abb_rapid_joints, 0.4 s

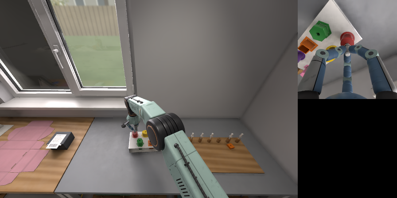R joints -29 62 47 -3 66 5, 596 338 140, 1 1 -100, 90 43 2, 7, tips 0 -11 146, 10 6 146, -10 5 147. Torso joints 310. Base. Camera 57 213 799, 81 3 -58, 4 -100 0
MoveAbsJ [-29.2,62.1,46.8,-2.6,65.7,4.8], vmax, fine, tool0;
g_MoveTo 6.9;
Set_thumb [0.0,-11.5,146.4];
Set_index [10.3,5.9,146.5];
Set_middle [-9.5,5.4,146.6];
Set_torso [310.3];
Set_base [0.0,0.0,0.0];

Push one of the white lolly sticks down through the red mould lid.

MoveAbsJ [-29.1,63.3,46.8,-2.7,64.4,4.9], vmax, fine, tool0;
g_MoveTo 0.0;
Set_thumb [0.0,-3.6,142.4];
Set_index [-0.5,-1.0,139.8];
Set_middle [0.6,-0.2,140.9];
Set_base [0.1,0.0,0.0];
